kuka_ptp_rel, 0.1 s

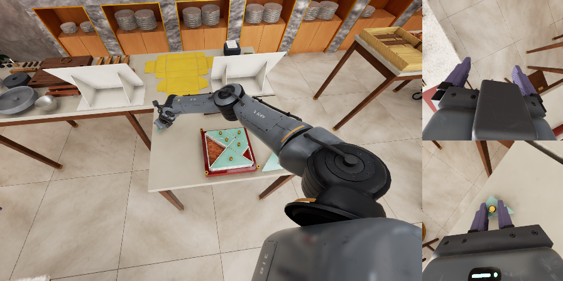R joints 72 36 -103 46 -30 -7 -69, 724 -418 30, 55 -8 -83, -14 -99 0, 24. L joints 55 -1 -2 63 2 -87 0, 774 227 284, 50 0 -87, 0 -100 0, 94. Torso joints 455. Base. Head -61 58. Camera 193 -60 774, 25 -46 -85, -88 -48 0

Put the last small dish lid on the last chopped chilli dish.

R: PTP_REL {A1 -0.10, A2 -0.01, A3 -0.01, A4 0.00, A5 0.09, A6 -0.02, A7 0.01}
R: GRIP(0.1)
